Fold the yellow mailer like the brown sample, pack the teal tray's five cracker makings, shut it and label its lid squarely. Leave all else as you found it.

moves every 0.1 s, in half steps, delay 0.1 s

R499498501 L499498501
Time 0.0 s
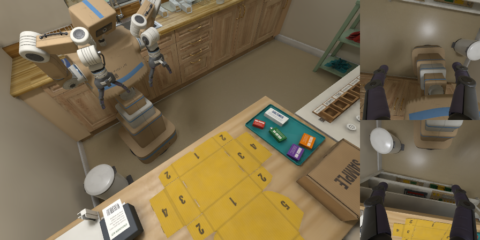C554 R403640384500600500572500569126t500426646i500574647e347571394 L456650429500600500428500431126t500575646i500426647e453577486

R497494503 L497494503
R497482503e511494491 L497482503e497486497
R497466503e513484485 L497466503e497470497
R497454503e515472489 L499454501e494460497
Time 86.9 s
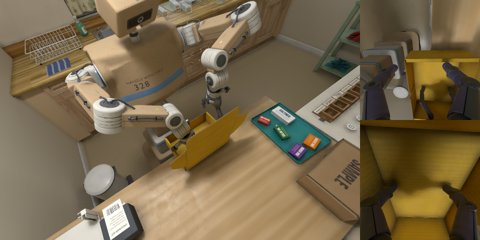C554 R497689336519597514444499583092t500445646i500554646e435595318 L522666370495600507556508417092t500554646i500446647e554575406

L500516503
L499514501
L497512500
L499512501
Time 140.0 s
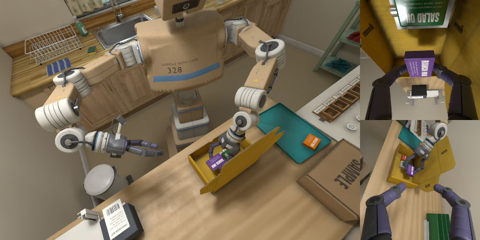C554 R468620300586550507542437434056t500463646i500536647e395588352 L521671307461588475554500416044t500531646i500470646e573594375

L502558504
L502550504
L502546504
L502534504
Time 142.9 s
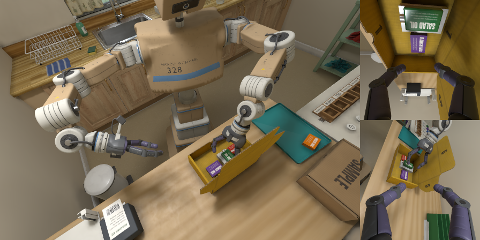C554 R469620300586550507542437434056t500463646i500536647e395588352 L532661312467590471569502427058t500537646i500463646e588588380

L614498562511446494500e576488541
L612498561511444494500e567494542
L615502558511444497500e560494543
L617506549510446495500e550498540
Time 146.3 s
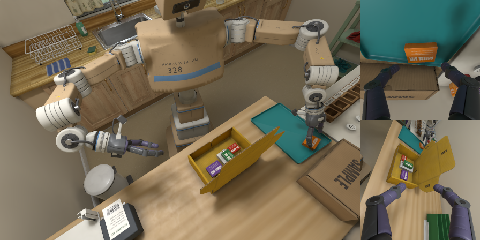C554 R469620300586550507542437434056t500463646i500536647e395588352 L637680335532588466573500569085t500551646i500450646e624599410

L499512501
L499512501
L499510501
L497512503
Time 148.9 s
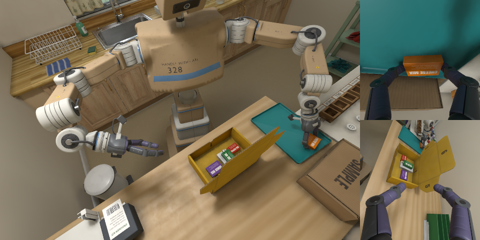C554 R469620300586550507542437434056t500463646i500536647e395588352 L637688335532588466573500568066t500547646i500465647e623603408

Lt500488499i500516497
Li500517497
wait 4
L497492503
L497468503e497480495
L496442502
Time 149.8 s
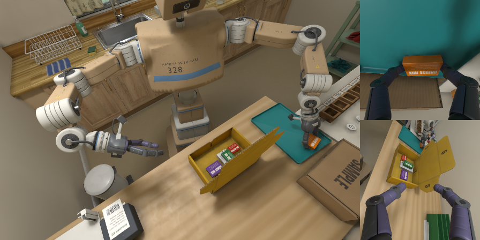C554 R469620300586550507542437434056t500463646i500536647e395588352 L637688336532588466573500568065t500546646i500465647e623603409

L485426502503506500500
L465426503504514501500
L429440504506528503500
L397462507507542504500
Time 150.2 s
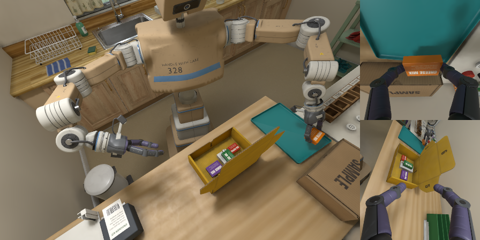C554 R469620300586550507542437434056t500463646i500536647e395588352 L631673335529589464578500563065t500546646i500465647e624595410

L380474505510548504500
L378478504510548504500e480476474
L377478505510550504500
L376478504509552505500
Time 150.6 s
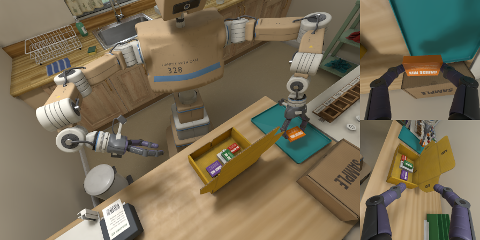C554 R469620300586550507542437434056t500463646i500536647e395588352 L602667336512592463596498527065t500546646i500465647e620589406

L377480500509554505500
L379480491506552505500
L379484480503554505500
L381490468499556504500e449494449
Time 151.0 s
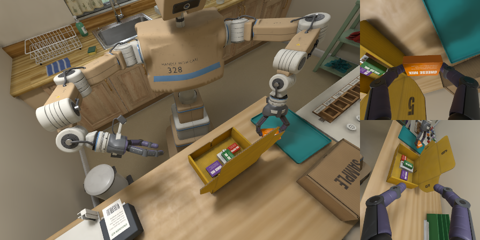C554 R469620300586550507542437434056t500463646i500536647e395588352 L579664335497594465600500493065t500546646i500465647e615587400

L386494457495556506500e446500449
L390496449492554506500e441506449
L391498445490554505500e435510450
L394498445490554505500e428512451
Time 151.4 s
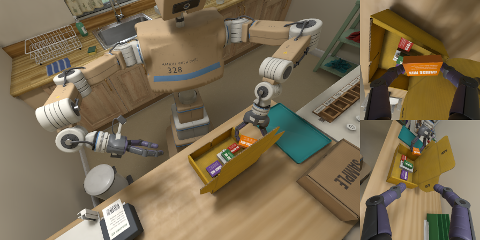C554 R469620300586550507542437434056t500463646i500536647e395588352 L553663325480592467588502453065t500546646i500465647e603587389

L394498445489554506500e417512452
L399498447489552506500
L414496455490544505500
L440496468492532503500
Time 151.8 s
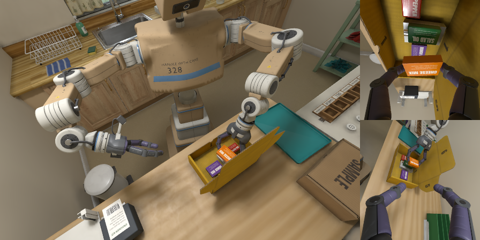C554 R469620300586550507542437434056t500463646i500536647e395588352 L530663313464589473562501422065t500546646i500465647e586588379

L469496483495516503500
hold
L503498503499500501500
hold
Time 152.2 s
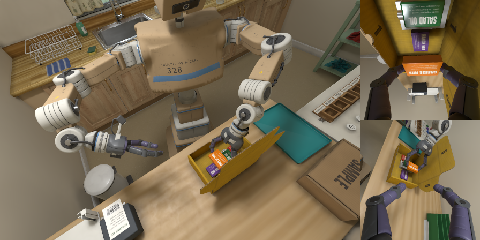C554 R469620300586550507542437434056t500463646i500536647e395588352 L523663309460588475554500416065t500546646i500465647e577590376

hold
hold
L502496504
L503496505
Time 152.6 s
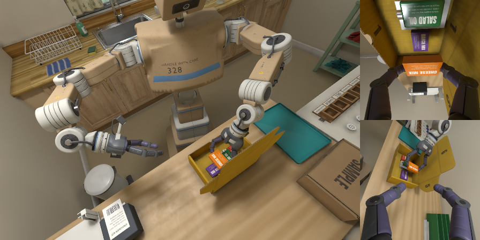C554 R469620300586550507542437434056t500463646i500536647e395588352 L523663309460588475553500415065t500546646i500465647e577590376

L506498505
L506498505
hold
hold
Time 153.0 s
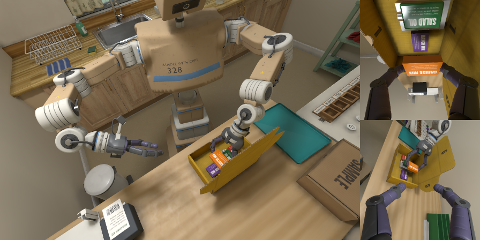C554 R469620300586550507542437434056t500463646i500536647e395588352 L524663309460588475554500416065t500546646i500465647e578590377

L496512507
L492530509
L495548506
L500560503
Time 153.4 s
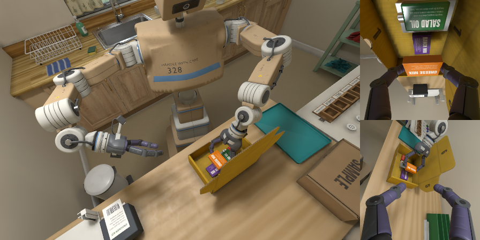C554 R469620300586550507542437434056t500463646i500536647e395588352 L523668310460588475553500415065t500546646i500465647e578592376

L502562504
L502552504
L502538504
L502526504
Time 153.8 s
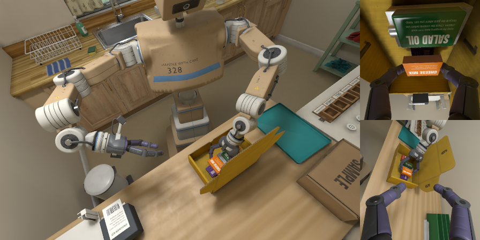C554 R469620300586550507542437434056t500463646i500536647e395588352 L523682310460588475553500416065t500546646i500465647e576602375

L502510504
L502502504
hold
hold
R498500514499512499500t500506500i500494500 Lt500492500i500513498
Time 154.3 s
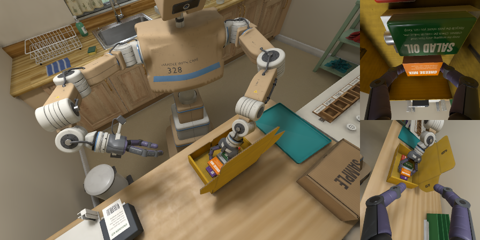C554 R469620300586550507542437434056t500463646i500536647e395588352 L523684310460588475554500416065t500546646i500465647e576603375

R494500522496522499500t500503500i500496500 Lt500497500i500504500
R489496515496518499500t500511498i500485497 Lt500501500i500499500
R496494507t500505500i500495500 L502492504t500503500i500497500
Rt500505500i500496500 L503472503t500505500i500495500
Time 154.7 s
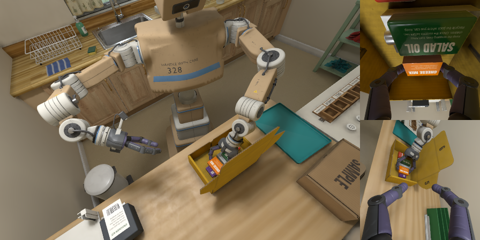C554 R467620302587550496534436432045t500468646i500530646e385595356 L522684310460588475554500416067t500547646i500464647e576603375

Rt500503500i500496500 L503446503t500506500i500489500
Rt500512497i500482495 L502426504t500502500i500491500
Rt500504499i500495499 L500418508t500496500
Rt500498501i500504502 L493426523496498499500i500498500
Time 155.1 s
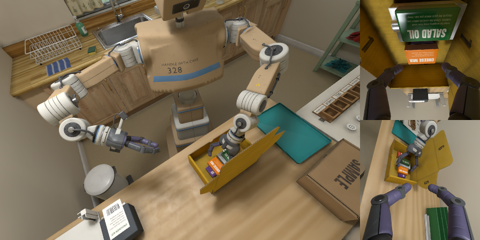C554 R467620301587550496534436431028t500476645i500521645e385595356 L523674310460588474554500416081t500553646i500455647e577597376

L485444543491496498500e528460514
L477472571486492498500
L468496590483490498500
Ri500501500 L471504584483492498500
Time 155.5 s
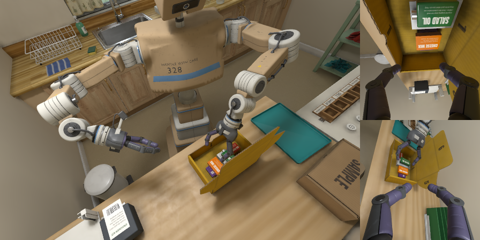C554 R467620301587550496534436431032t500475646i500524647e385595356 L519662318463587467557493418078t500548646i500453647e585588379

L477504565487494499500
L488502535494496500500
hold
L502498504
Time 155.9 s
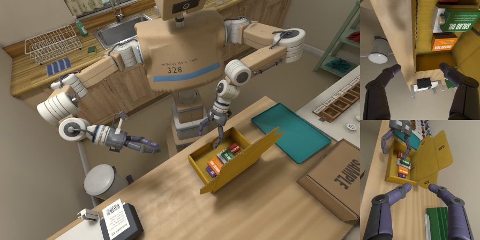C554 R467620302587550496534436431034t500475646i500525647e385595356 L514663331465583457561485422078t500548646i500453647e588589380

hold
hold
hold
hold
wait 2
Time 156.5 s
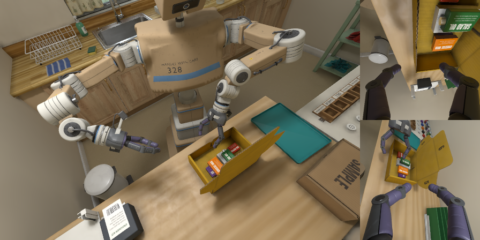C554 R467620301587550496534436431034t500475646i500525647e385595356 L514663331465583457561485422078t500548646i500453647e588589380

hold
R503496505 L499498504 B501499502
L497498506499502499500 B502498504
R503498503 L497498506499504499500 B502496506
L499496507500504500500 B503495509
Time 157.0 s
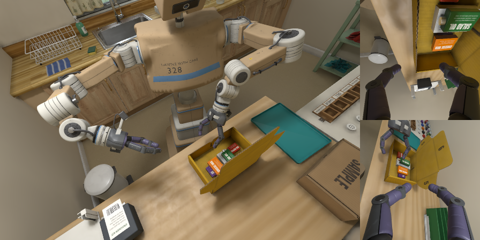C554 R468620301587550497534436432034t500475646i500525647e386595355 L514663331466583457561485422078t500548646i500453647e587589380

L496496510500504500500 B504494511
L495498509500506500500 B504493512
L493498510500506500500 B505492514
L492496515500506500500 B506491516
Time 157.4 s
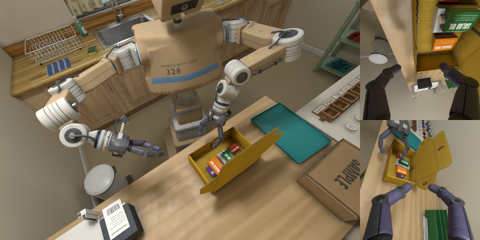C554 R471620297587550500537436433034t500475646i500525647e386595348 L514663331466584457560485422078t500548646i500453647e587589381

L492496515499506501500 B506491518
L492498512499508501500 B506490519
L492498515500508500500 B507489520
L491498516500508500500 B508488522
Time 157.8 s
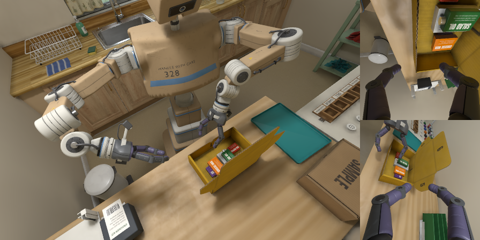C554 R475620293587550505541436435034t500475646i500525647e388595341 L514663331465583457561485422078t500548646i500453647e587589383

L489498515500508500500 B508488522
L491498516500510500500 B508487523
L490496518500510500500e497492500 B509487524
L488496516501510501500e497494500 B508487523
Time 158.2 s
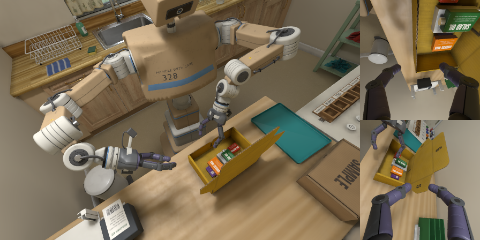C554 R480620288586550511545436438034t500475646i500525647e390595330 L515663331466583457561484422078t500548646i500453647e586589385

L490498518500510500500 B508487523
L490498518500510500500 B509487523
L489496515500508500500 B509488523
L491498513500508500500 B508488523
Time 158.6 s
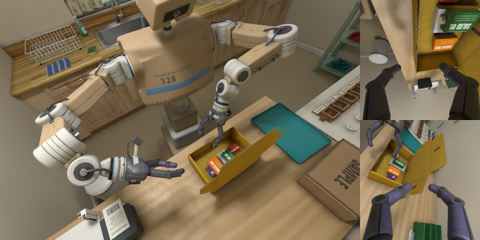C554 R487620282585550518550436442034t500475646i500525647e394595315 L515663331466583457561485422078t500548646i500453647e584588387

L491498516500508500500 B507488522
L490498518500508500500 B507488522
L489498515500508500500 B507489519
L491498513499508501500 B507489519
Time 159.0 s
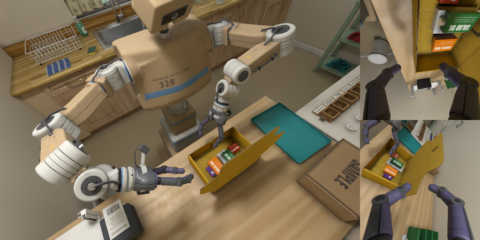C554 R492620278584550523553436445034t500475646i500525647e397595307 L515663332466584457561485422078t500548646i500453647e583588389

L492498512500508500500 B506491517
L494496513500506500500 B506492516
L495496512500506500500 B505493513
L495498509 B504493512
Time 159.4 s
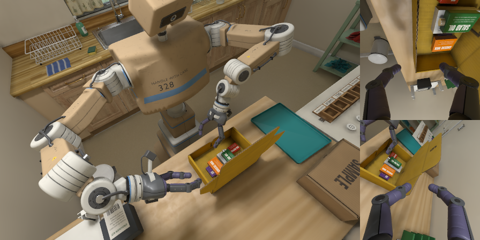C554 R498620275582550527556436448034t500475646i500525647e402595297 L515663332466583457561485422078t500548646i500453647e582588391

L495498509500504500500 B503494510
L496496507 B503495508
L497496506500502500500 B502497506
B501498504
